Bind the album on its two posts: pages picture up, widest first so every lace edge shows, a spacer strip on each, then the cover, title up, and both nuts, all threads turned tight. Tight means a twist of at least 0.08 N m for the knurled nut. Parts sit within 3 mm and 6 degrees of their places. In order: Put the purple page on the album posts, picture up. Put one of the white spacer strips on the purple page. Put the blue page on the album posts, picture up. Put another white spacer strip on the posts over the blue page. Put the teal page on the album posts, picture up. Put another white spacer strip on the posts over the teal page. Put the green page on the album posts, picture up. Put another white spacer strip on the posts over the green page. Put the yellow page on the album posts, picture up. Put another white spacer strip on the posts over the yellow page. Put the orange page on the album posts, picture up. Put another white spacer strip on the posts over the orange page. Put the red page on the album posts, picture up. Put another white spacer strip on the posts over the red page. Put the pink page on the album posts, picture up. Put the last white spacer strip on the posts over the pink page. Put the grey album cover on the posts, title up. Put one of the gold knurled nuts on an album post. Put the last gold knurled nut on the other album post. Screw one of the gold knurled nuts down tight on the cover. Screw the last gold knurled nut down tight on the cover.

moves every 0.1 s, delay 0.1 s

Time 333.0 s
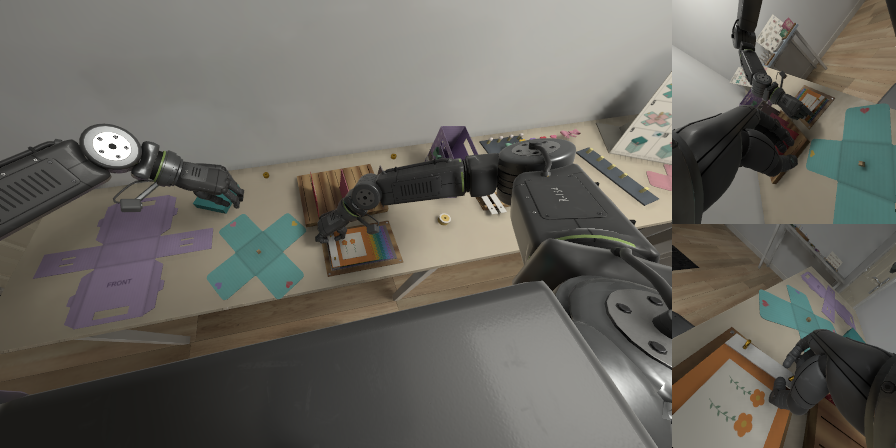C561 R497653319502600494402500478008t515525590i515553591m505538553r491535547l482535543e583576312 L441609321512598513401512496011t512472605i520449606m505449605r492466555l482467550e377561253 E488560

hold
hold
Rt499508497i501492497
Rt500504499i501496499
Rt500499500i500500499
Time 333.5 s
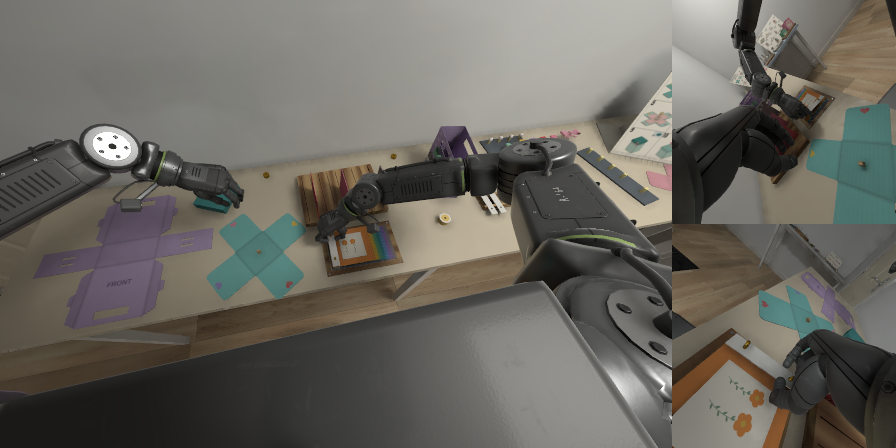C561 R497653319502600494402500478008t514525590i515553591m505538553r491535547l482535543e583576312 L441609321512598513401512496011t512472605i520449606m505449605r492466555l482467550e377561253 E488560

R501499499i500501500
Rt500498500i500502500
Rt500497500i500503500
Rt499495501i499505500m500499503r500500501l500499502
Rt499496500m500500505r501497503l500499503
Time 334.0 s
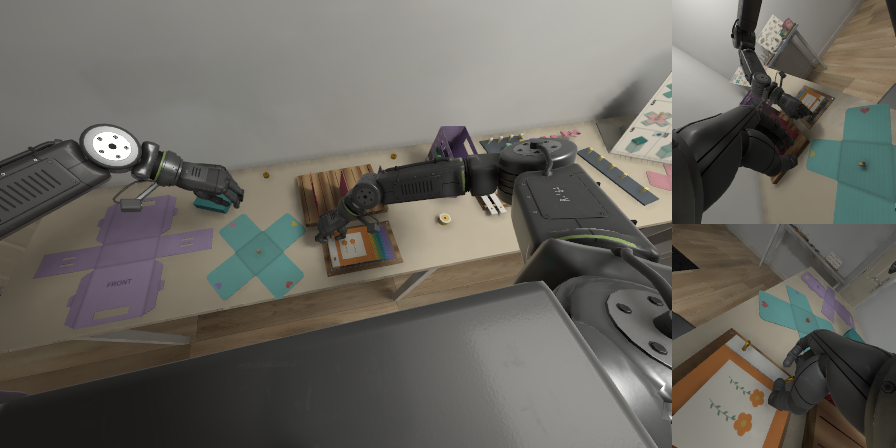C561 R497653319502600494402500478011t514523590i515556591m505538553r491535547l482535543e583576312 L441609321512598513401512496011t512472605i520449606m505449605r492466555l482467550e377561253 E488560

Ri499503500m500500505r500499505l501498503
Rm500500505r500499503l501499504
Rm500500504r500500502l500500503
Rm500499504r500500502
R500500499l500500501
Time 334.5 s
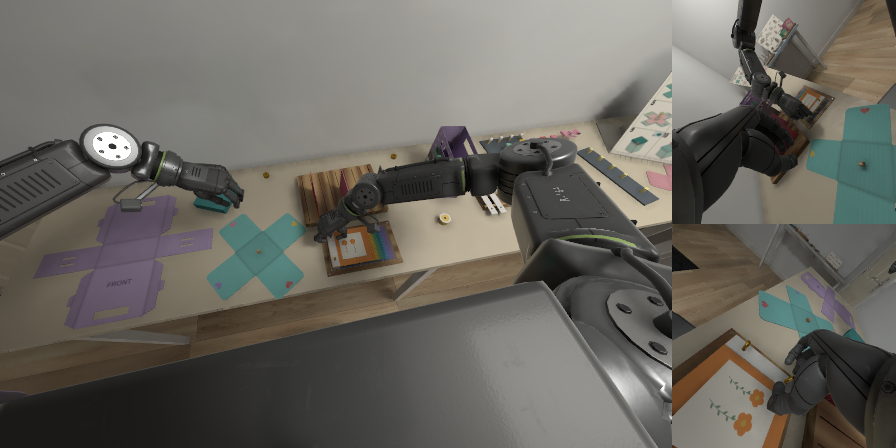C561 R497653319502600494402500478016t513519590i514559591m505537560r492534552l482533548e583576312 L441609321512598513401512496011t512472605i520449606m505449605r492466555l482467550e377561253 E488560

R500498499r500500502l500500501
R500495499m500500501r500500502
R501489499l500500501
R501484499
R497481503501501500500r500500501l501499501
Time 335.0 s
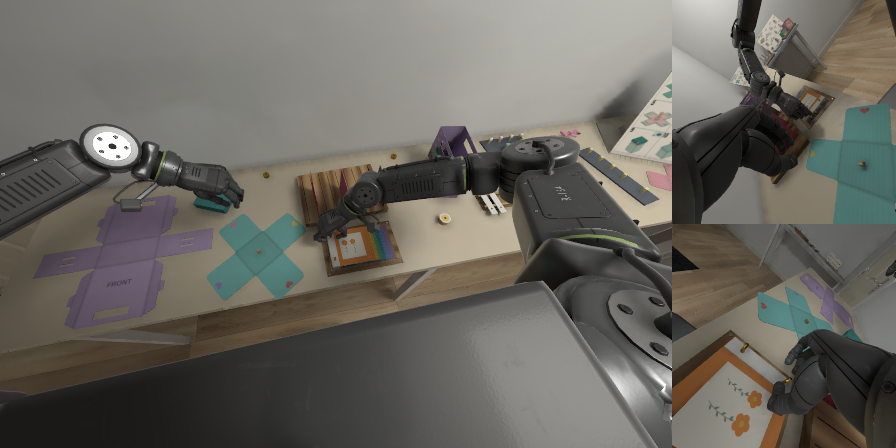C561 R497651319502600494402500478016t513519590i514559591m505536562r492534555l482533549e583575312 L441609321512598513401512496011t512472605i520449606m505449605r492466555l482467550e377561253 E488560

R490481509
R486485513501502500500
R485489514501502501500
R489494510
R494497506
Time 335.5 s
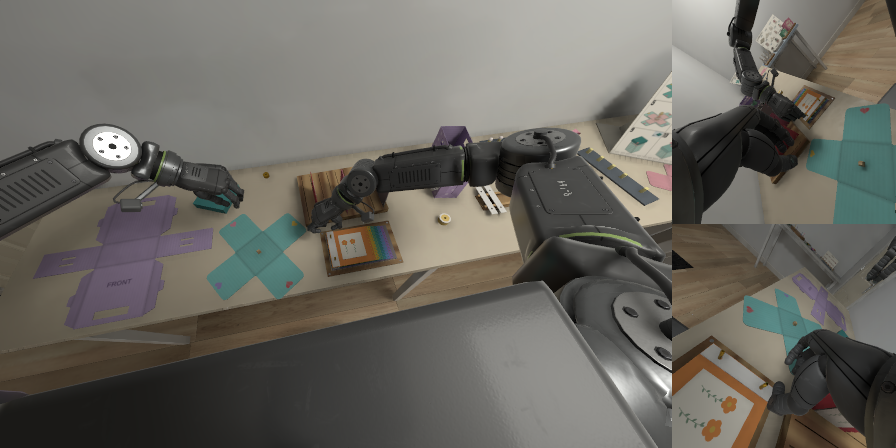C561 R493645323501600495402500480016t513519590i514559591m505536562r492534555l482533550e581573314 L441609321512598513401512496011t512472605i520449606m505449605r492466555l482467550e377561253 E488560

hold
R500499500
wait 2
Ri500501501
Rt501497504i500504506m500500505r500500501
Rt501489511i500514512m499505520r500499512l501498505
Rt501479513i501523512m498525537r499508534l500502524
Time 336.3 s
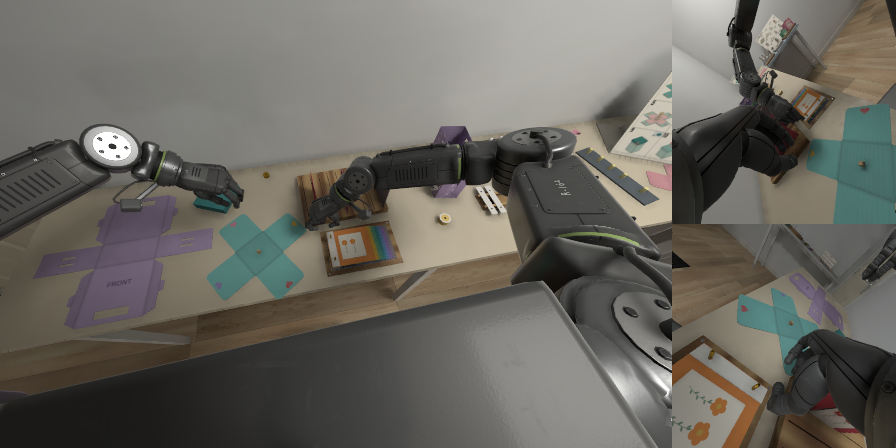C561 R492644324501600495402500480019t514518592i514562595m505536565r492533556l482532550e580573315 L441609321512598513401512496011t512472605i520449606m505449605r492466555l482467550e377561253 E488560

Rt500475509i503523506m498545536r497538545l497523539
Rt499480503i504513502m499543523r497556534l493552531
Rt498489499i503505500m500531507r499548514l494550515
Ri502503500m500516500r500523501l497532499
Rr501509498l500512496
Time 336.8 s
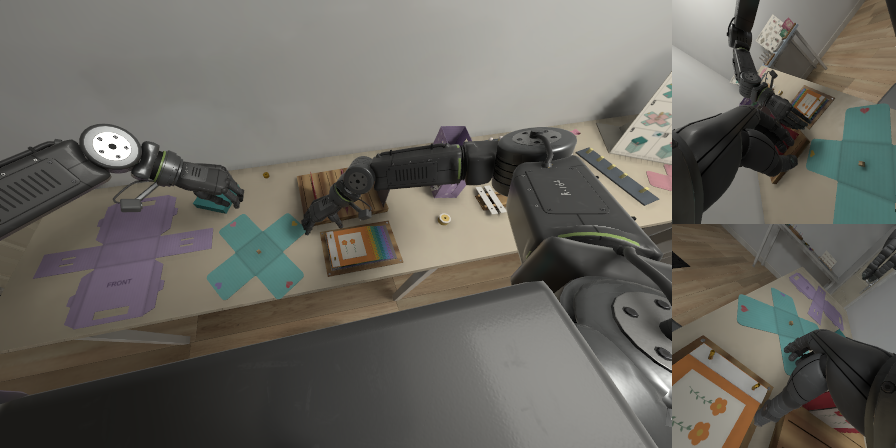C561 R492644324501600495402500480081t513490603i517588605m503584606r489585603l477579590e580573315 L441609321512598513401512496011t512472605i520449606m505449605r492466555l482467550e377561253 E488560

Rl500506497
hold
R501498499t500508502i500497501m500496501r500498500l500498501 L502500500
R502491499499501501500t500514502i500492501m500491501r500492500l500492504 L509501505499499500500
R504482499498503503500t500516501i500488500m500488500r500488500l500491504 L518503511499498500500
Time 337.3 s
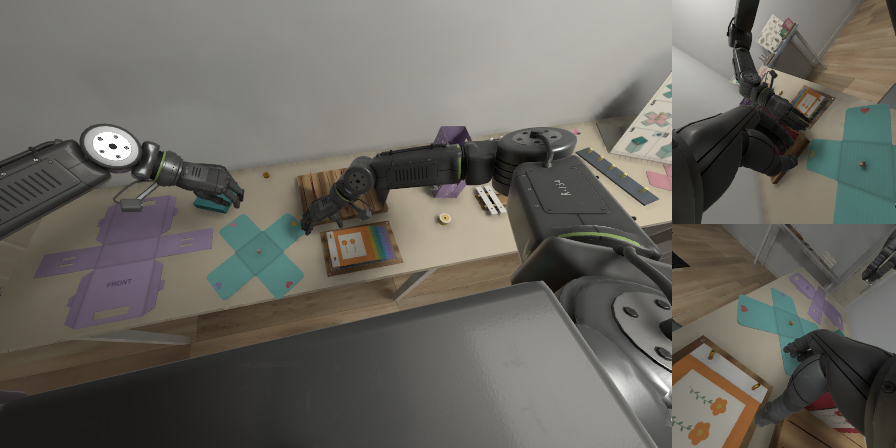C561 R492644324501600495402500480081t512493604i518586605m503588605r490588602l477585587e580573315 L441609322512598513401512496011t512472605i520449606m505449605r492466555l482467550e377561253 E488560

R508473500494506506500t500512500m500489499r500489500l500491504 L530505520498497499500
R513468501490509510500t500510499m500489499r500488500l500491502e525494489 L540506527497496499500
R518466502487511512500t500512500i500494499m500488500r500488500l500488501 L547507532497495499500
R521465502485513514500t500515500i500489500m500488500r500488500l500488500 L552507535497494499500e533504548
R523464502483513514500t500512500i500487500m500488500r500488500l500489500 L554508536497494499500e537505547
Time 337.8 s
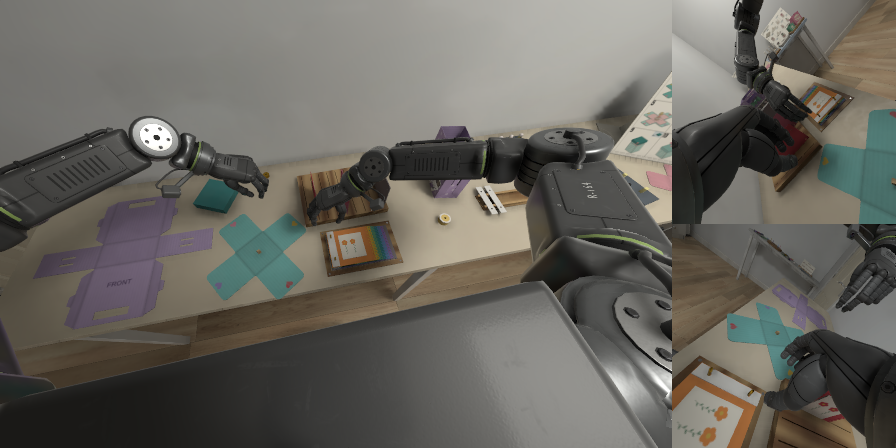C561 R495633324489598485401487492045t513513604i518572605m503569605r490569602l477568592e588570311 L455612331512599509401513491011t512472605i520449606m505449605r492466555l482467550e383563265 E488560

R524465502482512513500t500510500i500488500m500488500r500488500l500489500 L554510536497494499500e542505547
R525466502481512512500t500502500i500488500m500490500r500492500l500495500 L553513536497494499500e545509543
R527468502480511511500t500502500i500495500m500495500r500495500l500496500 L551516535497494499500e548510540
R528469503479511510500t500502500i500495500m500497500r500497500 L546519532497494499500e546512533
R530472502478511509500i500499500m500499500 L538522526498495499500e542512527
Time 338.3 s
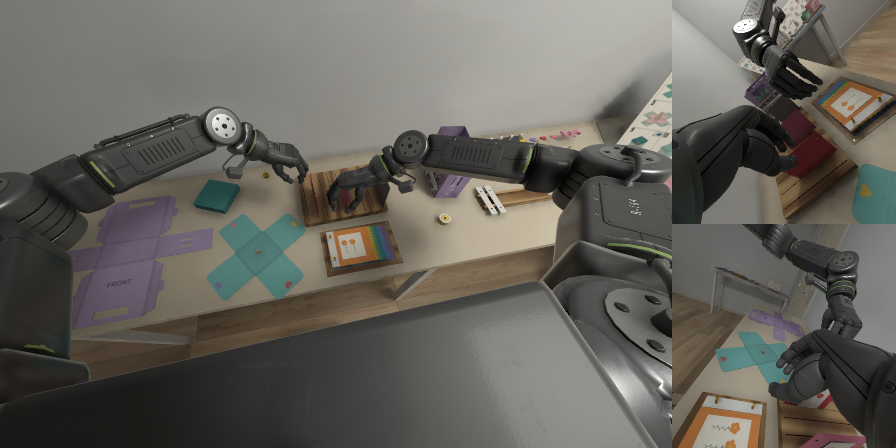C561 R505619325468588464405471514020t513523604i518556605m503555605r490556602l476557592e601570302 L476617346513599505402513482011t512472605i520449606m505449605r492466555l482467550e399566284 E488560

R530474502478511507500t501508498i500496499m500498499 L525523517499496499500e530514516
R531476502477511505500t500501500i500499500m501500500 L512522508
R531478502477510504500t500499500m500499500 L503515502
R531480502477510503500m500500501
R532482502477510502500
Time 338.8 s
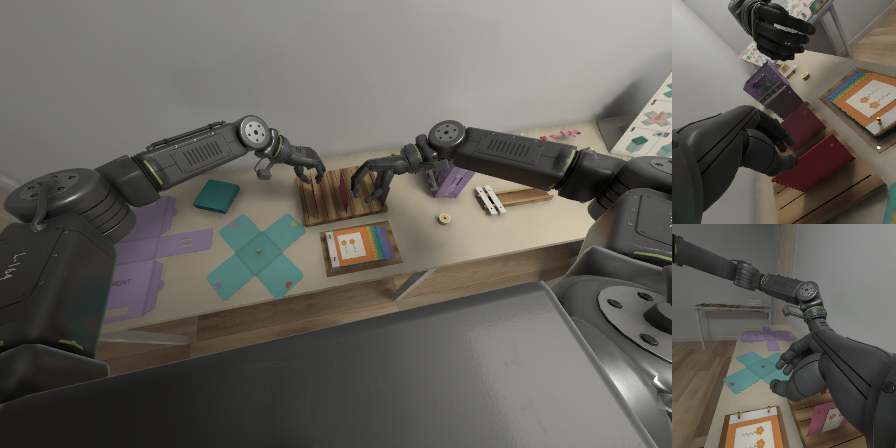C561 R517608325454570445412472538015t513526604i518554605m503554605r490554602l476556592e609568293 L484626352514599503403514478011t512472605i520449606m505449605r492466555l482467550e411571290 E488560

R532483502477511500500
R532484502477511499500
R530484501477510498500
R528485501479510498500
R525486501481509498500
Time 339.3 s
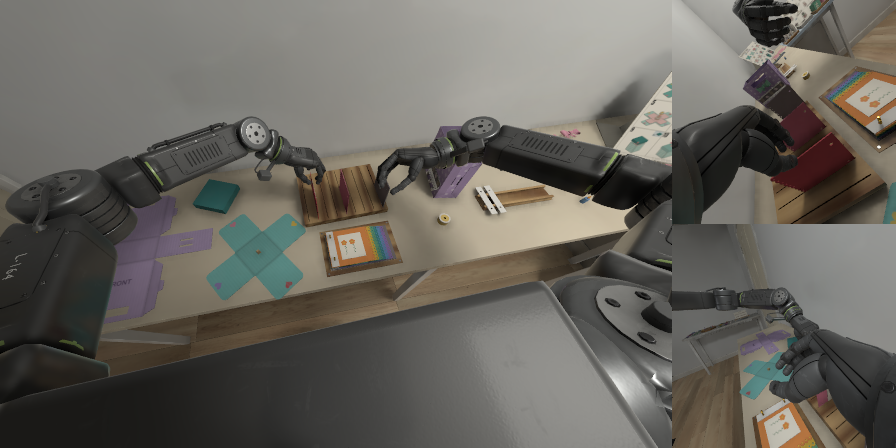C561 R530600326444550434420487558016t513525604i518554605m503554606r490554602l476556592e615565286 L484626352514599503403514478011t512472605i520449606m505449605r492466555l482467550e411571290 E488560

R519488500485508498500
R514491500489506499500
R507494499
R503497499497502500500
hold
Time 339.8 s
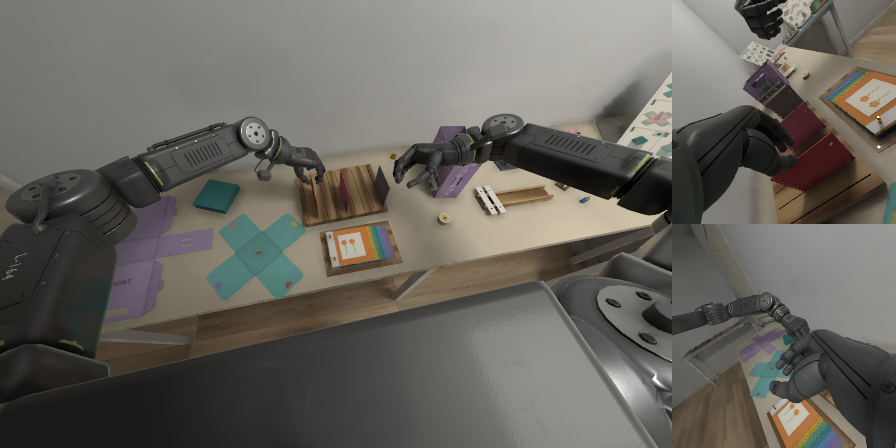C561 R537596327439539431425500567016t513525604i518554605m503554606r490554602l476556592e618562281 L484626352514599504403514478011t512472605i520449606m505449605r492466555l482467550e411571290 E488560

hold
R499499499
hold
hold
hold
R498499498
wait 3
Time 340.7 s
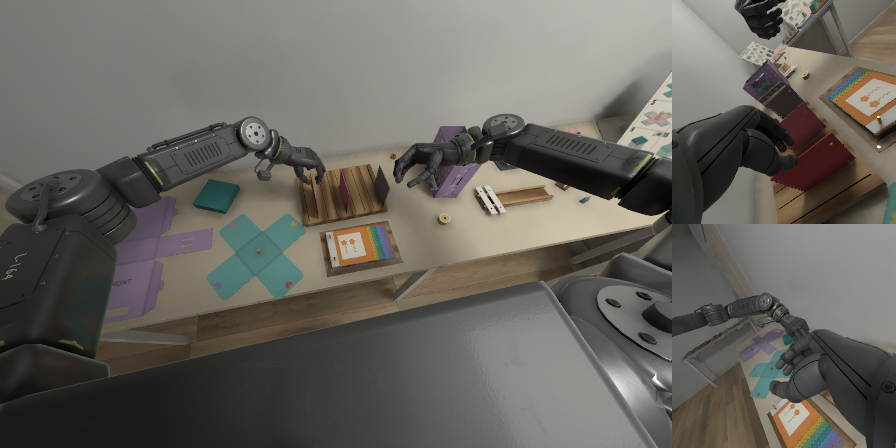C561 R537596327438538431426500567016t513525604i518554605m503554606r490554602l476556592e619562280 L484626352514599504403514478011t512472605i520449606m505449605r492466555l482467550e411571290 E488560

hold
L498507498
L497514497
L497518497499500500500
L497516498
L498510499
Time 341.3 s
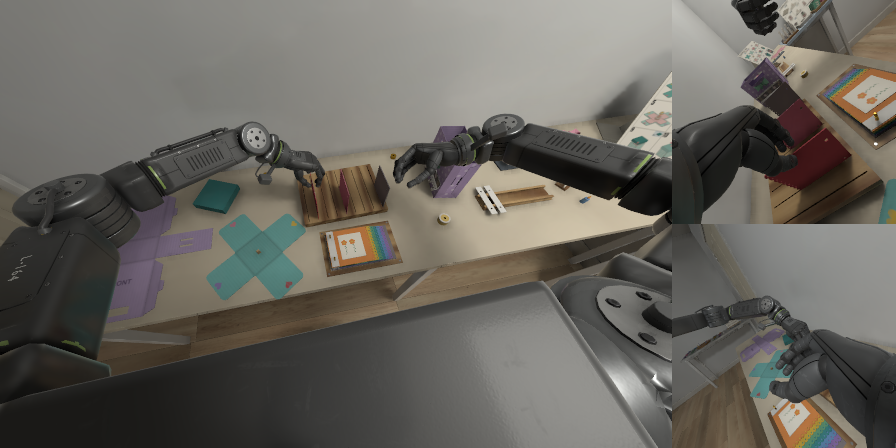C561 R537596327438538431426500567016t513525604i518554605m503554606r490554602l476556592e619562280 L483629352514599503403514478011t512472605i520449606m505449605r492466555l482467550e411574290 E488560

L499505498
hold
hold
hold
Lt500497500i500504500m500502500
Lt500495500i500506500m500504500
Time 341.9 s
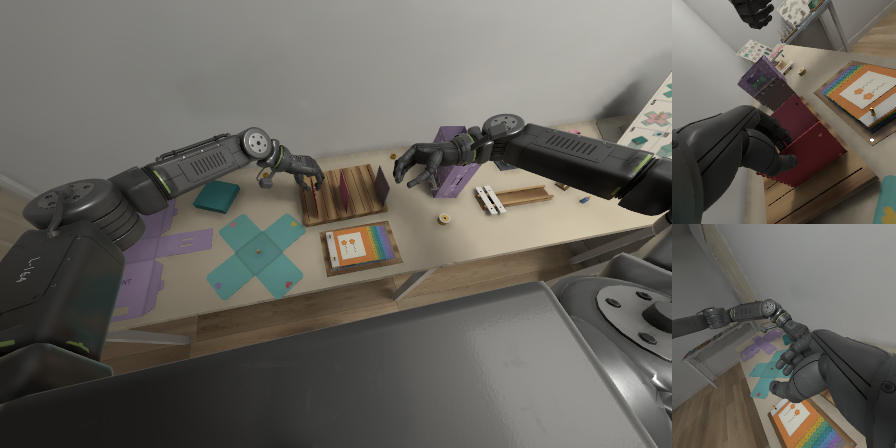C561 R537596327438538431426500567016t513525604i518554605m503554606r490554602l476556592e619562280 L483632352514599502403514478011t512472605i520449606m505449605r492466555l482467550e411575289 E488560

Lt500495500i500506500m500504500
Lt500495500i500507499m500505500
Lt500495500m500505500
Li500503500m500505500
Lt501496498i499502499m500500499
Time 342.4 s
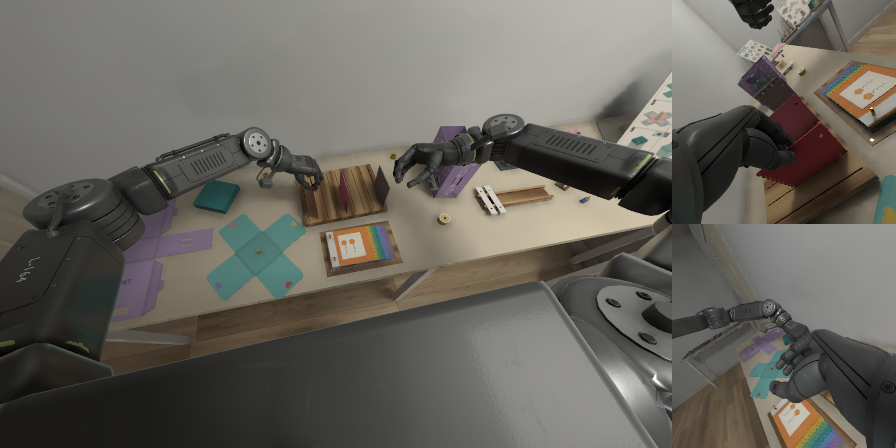C561 R537596327438538431426500567016t513525604i518554605m503554606r490554602l476556592e619562280 L483632352514599503403514478000t512467605i520456606m505455605r492466555l482467550e411575289 E488560

Lt501490496i498505498m500502498r500500499l500500499
L500500499t502485493i498508496m500505496r500500497l500500498
Lt502485494
Li498509496m499506497l501500498
Lr500500498l501500498
Lr500500498
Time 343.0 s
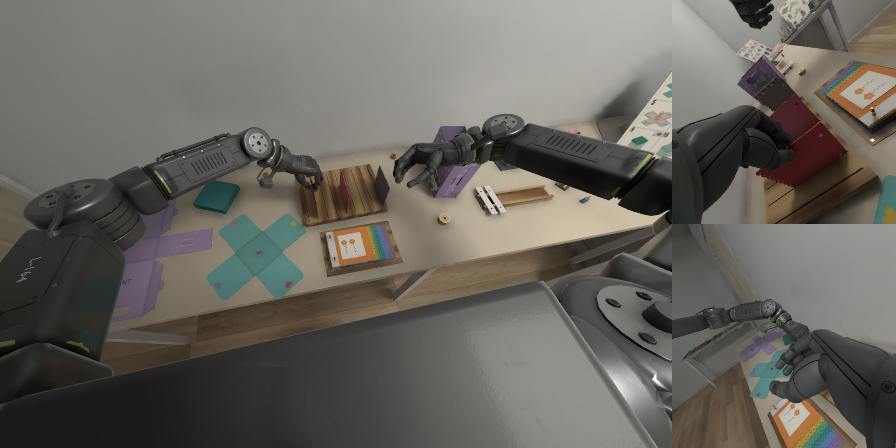C561 R537596327438538431426500567016t513525604i518554605m503554606r490554602l476556592e619562280 L483632352514599502403514478000t513465604i521456605m506455604r492466553l482467548e412575289 E488560

L499496499r500500498l500500498
L499489499
L499481499r500500498l500500498
L499473498
L499464498e494479502
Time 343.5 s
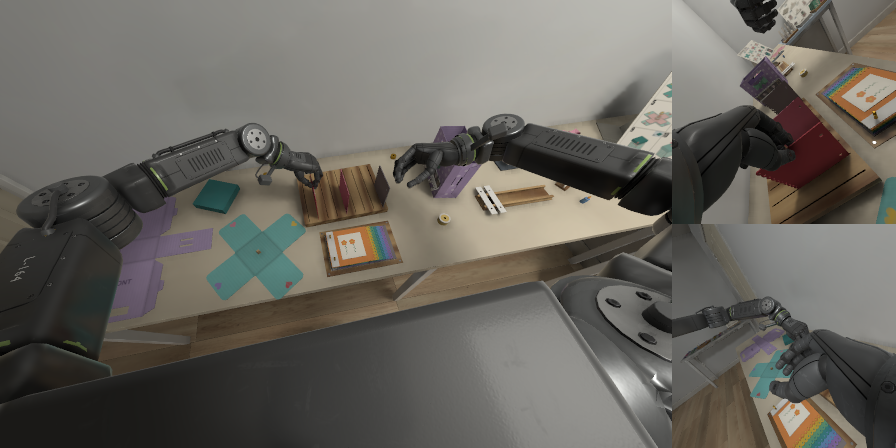C561 R537596327438538431426500567016t513525604i518554605m503554606r490554602l476556592e619562280 L483629352514599503403514478000t513465604i521456605m505456604r492466550l482467545e411574290 E488560

L499452499r500499498l500499499e493473502
L499442499e493468502
L500435498e495466503
Re499499503 L503438490502503499500e493470499
L510449475505509498500e489479495
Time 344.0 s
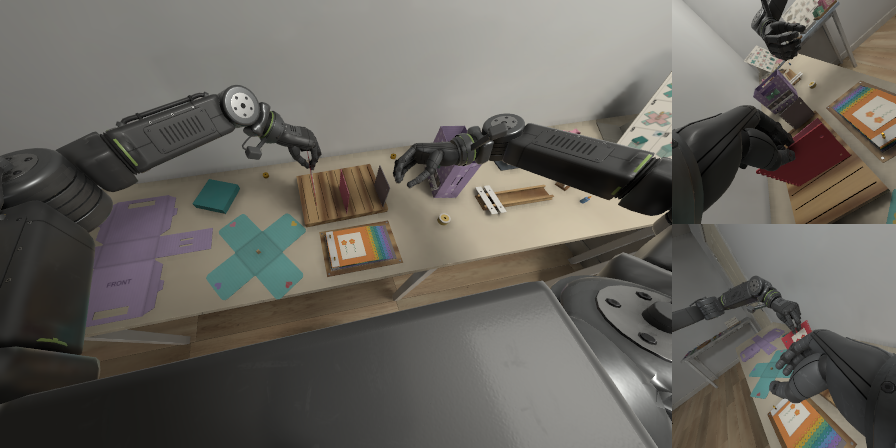C561 R537596327438538431426500567016t513525604i518554605m503554606r490554602l476556592e619562280 L483607352513599503403514478000t512465604i521457605m505455604r492465548l482466543e408563290 E488560

L517465459507515496500e487490492
L521479448509519496500r499499499l500499499e485496490
L524490442510521495500
L525498439510522495500
R497501496 L526503439510522495500
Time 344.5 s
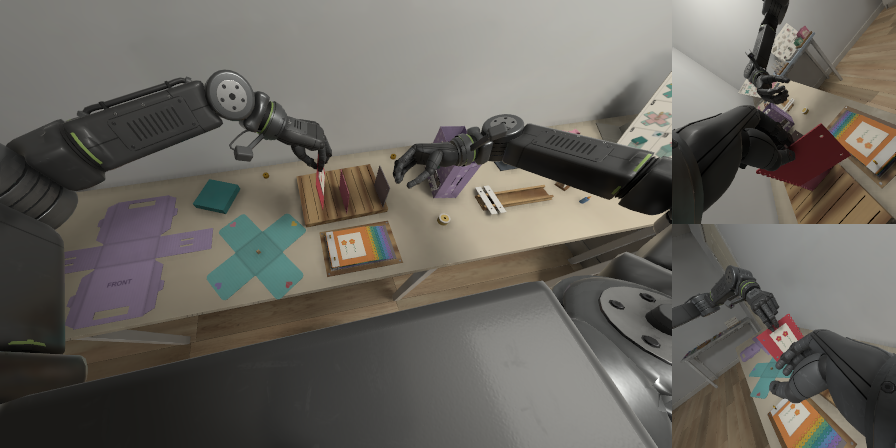C561 R537596327438538431426500567016t513525604i518554605m503554606r490554602l476556592e619561281 L491596335520597511402520501000t512465604i521457605m505455604r491465547l482465543e402557287 E488560

R492505491 L526506439510522495500e495513495
R486510483 L526509439510522495500e497511497
R480513476 L525510439510522494500e501512499
R476514472 L524510441510522494500
R475513471 L523509445509520495500
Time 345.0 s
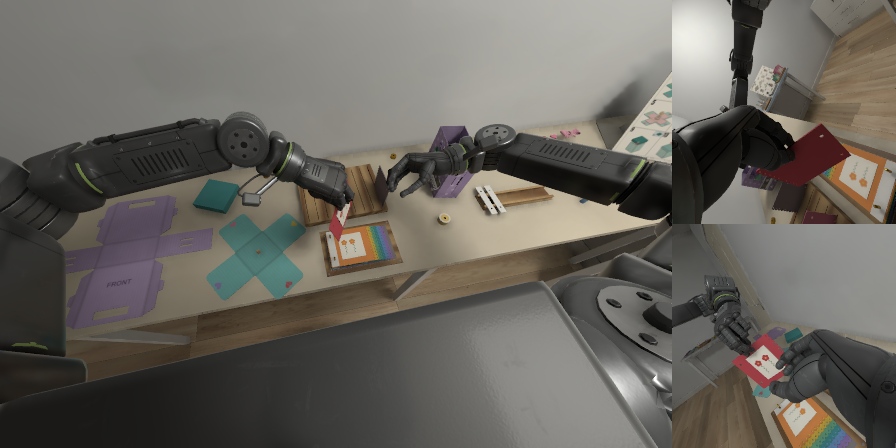C561 R532599322438538431426500567016t513525604i518554605m503554606r490554602l476556592e619562280 L502598311530594518409523534000t512465604i521457605m505455605r491465547l482465543e400561285 E488560

R478512474 L519507453508517496500
R482509479 L515504464506513497500
R488506485 L510502475504509498500
R493503491 L505501486
hold
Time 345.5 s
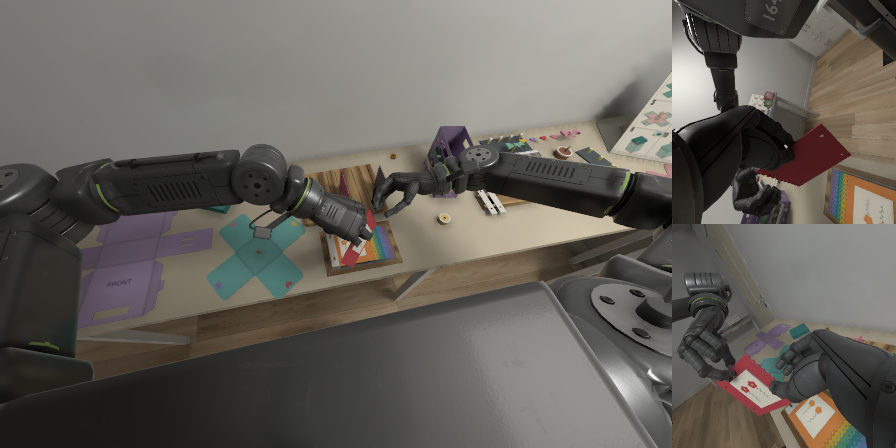C561 R524604313438538431426500567016t513525604i518554605m503554606r490554602l476556592e619563279 L509600295538590520419523554000t512465604i521457605m505455605r491465547l482465543e402565286 E488560

hold
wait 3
Li497509496r500499500
hold
hold
R498502495499503499500
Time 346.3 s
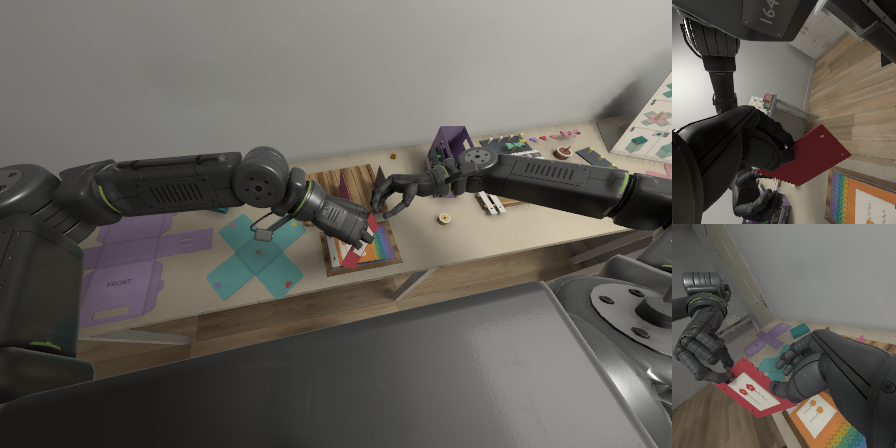C561 R524604313438538431426500567016t513525604i518554605m503554606r490554602l476556592e619563279 L510601294539590519419523555000t512465604i521457605m505455605r491464547l482465543e403566287 E488560

R497505492498505498500
R494507487499506498500
R491508485
R488508484500503499500
R487507486
